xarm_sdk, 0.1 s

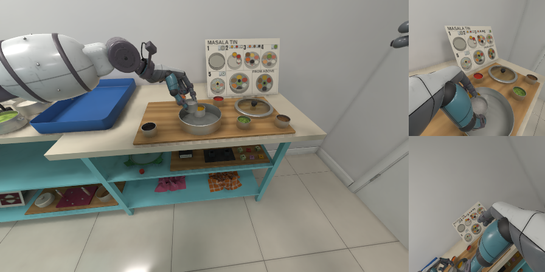R 593 -226 1213, 29 90 -32, 95 -30 5, 119, tips 21 -14 152, 30 130 154, 6 130 155. L 747 219 975, -6 -56 -83, -99 10 0, 32, tips 21 -22 153, 22 -92 155, 9 -55 79. Camera 257 23 1244, 73 20 -65, 27 -96 0
right.set_servo_cartesian([593.1, -226.1, 1212.8, 172.0, -71.0, 80.4])
right.set_gripper_position(850)
right.move_thumb(21.3, -13.5, 151.9)
right.move_index(29.9, 129.6, 153.6)
right.move_middle(5.7, 130.2, 154.5)
left.set_servo_cartesian([747.1, 219.1, 974.9, 179.9, -34.1, -95.8])
left.set_gripper_position(227)
left.move_thumb(21.3, -21.6, 153.1)
left.move_index(21.6, -92.1, 154.7)
left.move_middle(8.7, -55.5, 79.3)

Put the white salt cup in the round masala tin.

right.set_servo_cartesian([593.4, -226.3, 1212.6, 171.9, -71.1, 80.5])
left.set_servo_cartesian([746.2, 165.1, 972.9, 179.9, -34.1, -97.8])
left.set_gripper_position(119)
left.move_thumb(22.3, -31.4, 152.0)
left.move_index(22.8, -82.6, 153.5)
left.move_middle(8.7, -55.5, 79.2)
